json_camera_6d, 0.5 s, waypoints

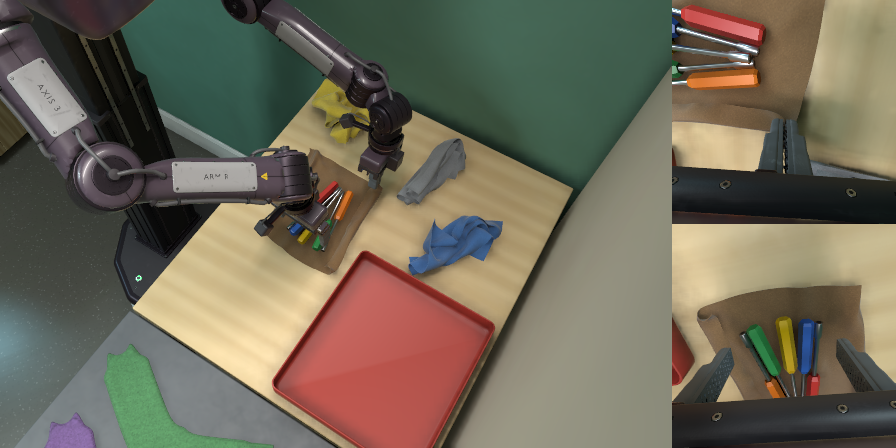R -67 3 1242, 5 39 92, -79 -55 27, 99. L 86 -94 1325, -9 58 81, 53 -66 53, 2. Base. Camera 1957, 2 -48 -88
{"right": {"position": [-0.067, 0.003, 1.242], "rotation": [-0.609, 0.742, -0.279, -0.791, -0.547, 0.273], "gripper": 0.099}, "left": {"position": [0.086, -0.094, 1.325], "rotation": [-0.846, -0.476, 0.242, 0.525, -0.663, 0.534], "gripper": 0.002}, "base": [0.000, 0.000, 0.000]}

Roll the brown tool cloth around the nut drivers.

{"right": {"position": [-0.068, 0.003, 1.248], "rotation": [-0.537, 0.791, -0.294, -0.842, -0.479, 0.248], "gripper": 0.102}, "left": {"position": [0.086, -0.094, 1.325], "rotation": [-0.845, -0.476, 0.242, 0.526, -0.662, 0.534], "gripper": 0.000}, "base": [0.000, 0.000, 0.000]}
